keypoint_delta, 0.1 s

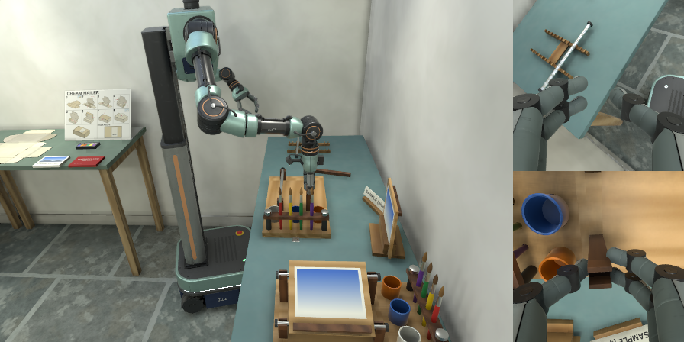R 150 658 1047, 0 100 2, 9 -2 100, 14, tips 0 -15 144, 12 16 146, -12 16 146. L -56 575 1694, 52 70 -49, -84 34 -41, 22, tips 0 20 146, 12 -19 147, -12 -19 146. Base. Camera 767, -3 48 88, 100 6 0

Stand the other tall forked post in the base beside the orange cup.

R499516499499500513497501486t500530483i500474488m500473487 L501500499503498503496502499t500500500i500500500m500500500 B500500500
